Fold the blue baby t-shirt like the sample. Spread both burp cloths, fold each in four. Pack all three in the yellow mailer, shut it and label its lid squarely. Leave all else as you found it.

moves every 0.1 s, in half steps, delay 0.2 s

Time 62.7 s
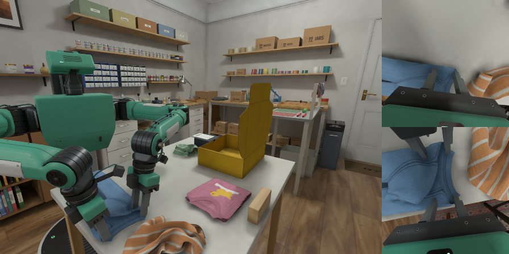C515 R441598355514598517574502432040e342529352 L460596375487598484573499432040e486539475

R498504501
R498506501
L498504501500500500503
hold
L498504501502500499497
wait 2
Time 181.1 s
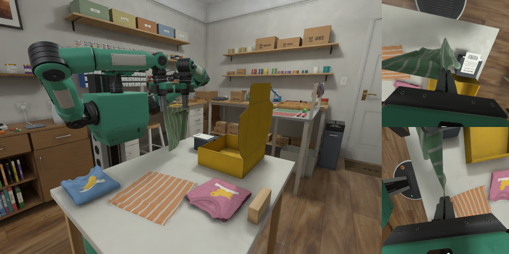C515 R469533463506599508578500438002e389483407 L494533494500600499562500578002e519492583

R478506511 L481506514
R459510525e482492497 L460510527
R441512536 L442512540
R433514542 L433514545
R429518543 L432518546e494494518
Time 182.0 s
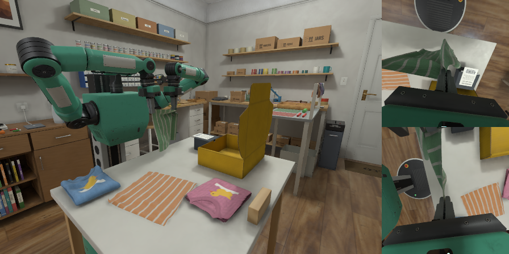C515 R452537474507599508578500438002e381481406 L477538505501600499563500578002e518490588

R485534507 L486536512
R502542496 L503544500
R518548484e519518491 L518548487
R533554471 L535554473
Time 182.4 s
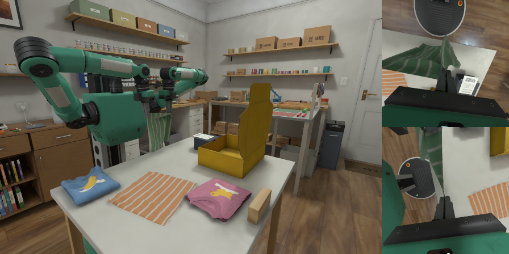C515 R445543479507599508578500438002e381481406 L470543510500600499563500578002e518491589

R544556462 L546558465
R550558457 L552560460
R551558455 L552560460
R548560458 L549558462498500494500e513526478
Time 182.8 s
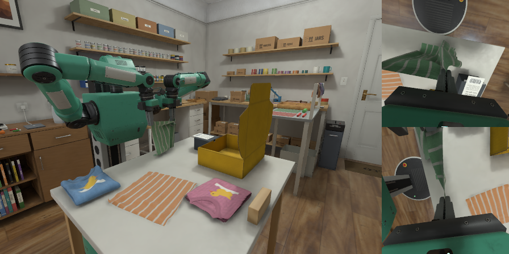C515 R452554474506599508578500438002e385486403 L477554505500600500563500578002e522497586

R545558463 L545558466494500490500
R541558465e527532495 L543556468491500487500
R542558463 L543556468491500487500
R542554463 L543554468492500488500
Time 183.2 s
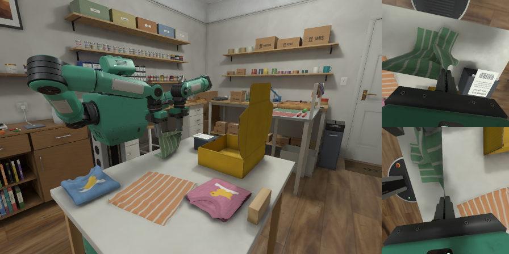C515 R463566465506599509578501438002e391494401 L487566496502600498563500578002e525503581

R539554466 L542554469492498488500
R538550467 L540550470
R536548469 L537548473497500497500
R535546470 L537546473e506524479
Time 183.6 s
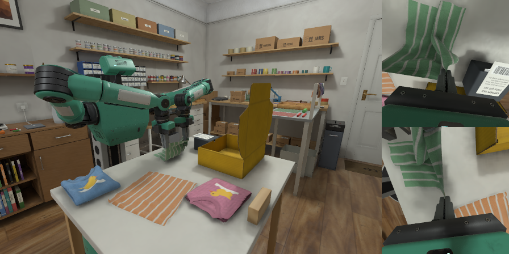C515 R472578458506599509578501438002e396501399 L496577489510599492562500578002e527508578

R533544471 L534544475
R529540472e522524504 L531538478
R524536476 L528534481
R523530480 L525532483
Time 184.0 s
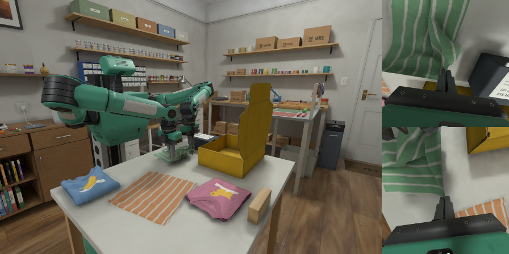C515 R479588452506599509578501437002e400508399 L504587483511599491563500578002e528513574

R520528483 L521528484
R514522485 L516522488
R509516489 L512514492
R505508493 L506508498
